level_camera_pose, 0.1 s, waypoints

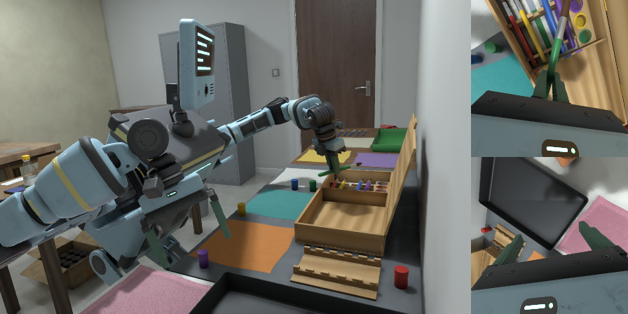R -101 294 526, 30 94 -15, -93 25 -27, 110. L 319 358 1092, 24 96 12, 42 0 -91, 13. Base. Camera 495, -2 25 97, 100 9 0
R475573381530594485407525473110 L580590523524596512542500409013 B500500500

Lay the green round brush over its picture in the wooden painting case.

L585591528521596516561500421008
